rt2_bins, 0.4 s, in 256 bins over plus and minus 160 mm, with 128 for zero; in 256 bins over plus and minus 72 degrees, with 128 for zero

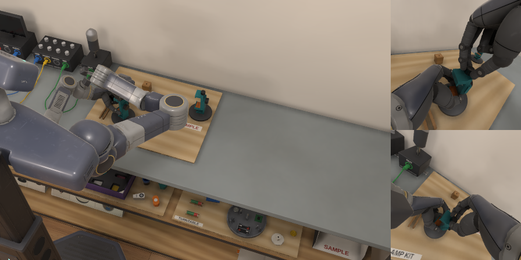R 537 -64 965, -1 1 -100, 99 -11 -1, 11, tips 16 33 124, 24 58 125, 6 60 125, -10 41 57, -22 41 52. L 539 -58 881, -25 -75 -61, -95 32 0, 28, tips 16 -26 124, 24 -68 125, 7 -70 125, -10 -43 56, -22 -42 50. Base. Camera -529 -680 2255, 60 17 -78, 31 -95 3

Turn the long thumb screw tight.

0 128 128 128 128 127 55 255 128 128 128 128 128 128 128 128 128 128 128 128 128 129 127 128 129 128 128 128 128 221 128 128 128 128 128 128 128 128 128 128 128 128 128 128 128 128 128 128
